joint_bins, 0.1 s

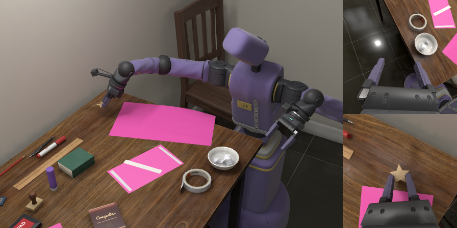R joints 112 76 -76 74 -120 88 49, 434 -506 66, 31 -45 -84, -83 -56 0, 26. L joints 114 79 -61 120 -81 75 15, 416 207 148, 63 -36 -69, -50 -87 0, 68. Torso joints 104. Camera 1533 495 1044, -69 -43 -58, -52 85 -1

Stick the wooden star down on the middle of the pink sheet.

127 123 130 136 131 129 127 95 128 128 128 128 128 128 128 254 128
